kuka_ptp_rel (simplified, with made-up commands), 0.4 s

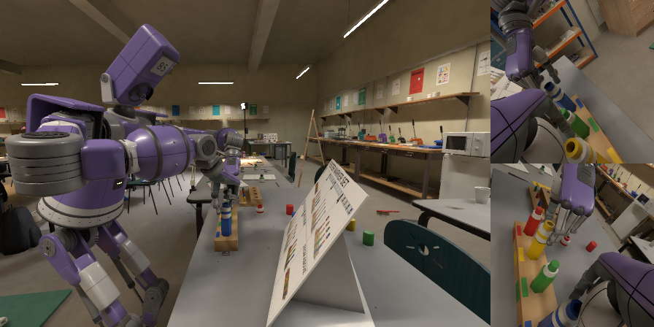R joints 102 52 -80 115 81 -56 0, 474 -85 945, 0 -1 -100, 48 88 -1, 23, tips 15 20 124, 16 73 126, 7 44 67, -10 42 59. L joints 105 51 -83 113 96 -56 -25, 446 71 945, 0 0 -100, -14 99 0, 24, tips 15 -20 125, 15 -74 126, 6 -43 72, -10 -40 64. Torso joints 422. Base. Camera 649 -716 1181, -17 97 -15, 99 17 -1

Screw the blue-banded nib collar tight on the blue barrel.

R: PTP_REL {A1 -0.24, A2 -9.28, A3 3.39, A4 -18.91, A5 25.79, A6 -17.81, A7 -53.20}
R: GRIP(23.3)
R: SET_middle({middle_x 0.0, middle_y -0.1, middle_z 3.4})
R: SET_ring({ring_x -0.2, ring_y -0.8, ring_z 4.0})
L: PTP_REL {A1 -7.03, A2 -0.07, A3 6.03, A4 14.75, A5 -38.40, A6 -11.63, A7 61.64}
L: GRIP(23.8)
L: SET_middle({middle_x 0.0, middle_y -0.8, middle_z 1.1})
